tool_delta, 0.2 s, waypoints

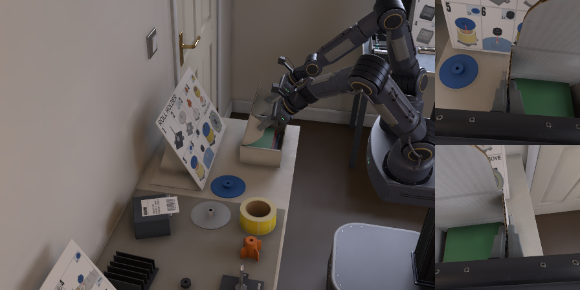R 197 977 1705, -67 72 16, 24 1 97, 2. L 154 977 1508, -68 72 13, 18 0 98, 2. Base. Camera 1141, 0 57 82, 100 0 0

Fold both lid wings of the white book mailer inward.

R482500500500517502498 L481500501501516497498 B500500500
